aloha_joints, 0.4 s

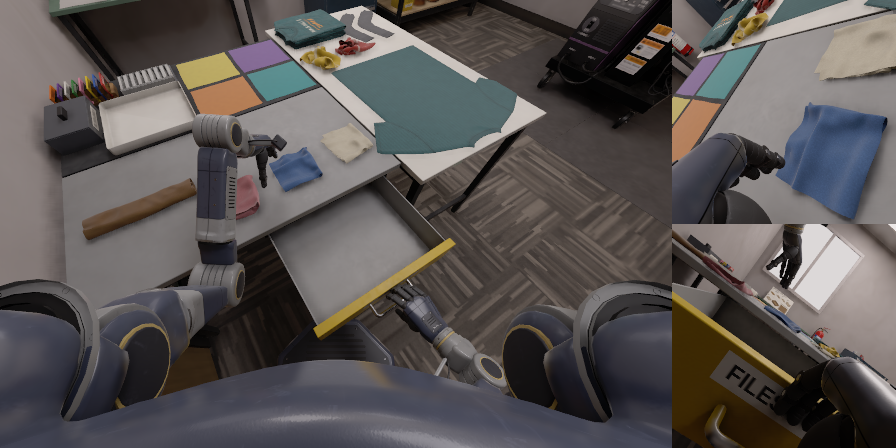R joints 11 -48 20 100 104 -64 -120, 227 -166 698, 46 34 -82, 68 45 57, 37, tips 15 20 124, 21 73 126, 4 72 125, -13 74 122, -27 76 109. L joints 12 34 -14 93 9 -89 1, 573 195 872, 0 0 -100, -100 9 0, 96, tips 15 12 123, 21 -102 125, 4 -106 125, -12 -107 122, -28 -101 104. Torso joints 527. Base. Head 0 60. Camera 99 -1 1371, 50 0 -87, 0 -100 0
[0.207, 0.602, -0.247, 1.615, 0.164, -1.551, 0.012, 1.00, 0.015, 0.012, 0.123, 0.021, -0.102, 0.125, 0.004, -0.106, 0.125, -0.012, -0.107, 0.122, -0.028, -0.101, 0.104, 0.198, -0.842, 0.345, 1.739, 1.812, -1.117, -2.091, 0.39, 0.015, 0.020, 0.124, 0.021, 0.073, 0.126, 0.004, 0.072, 0.125, -0.013, 0.074, 0.122, -0.027, 0.076, 0.109, 0.527, 0.000, 0.000, 0.000, 0.002, 1.048]

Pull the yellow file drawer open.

[0.207, 0.603, -0.247, 1.613, 0.164, -1.550, 0.012, 1.00, 0.015, 0.013, 0.123, 0.021, -0.106, 0.124, 0.004, -0.106, 0.125, -0.012, -0.107, 0.122, -0.028, -0.104, 0.102, 0.199, -0.842, 0.343, 1.738, 1.812, -1.116, -2.091, 0.39, 0.015, 0.020, 0.124, 0.021, 0.073, 0.125, 0.004, 0.074, 0.125, -0.013, 0.073, 0.122, -0.028, 0.075, 0.109, 0.527, 0.002, 0.003, 0.025, 0.004, 1.047]
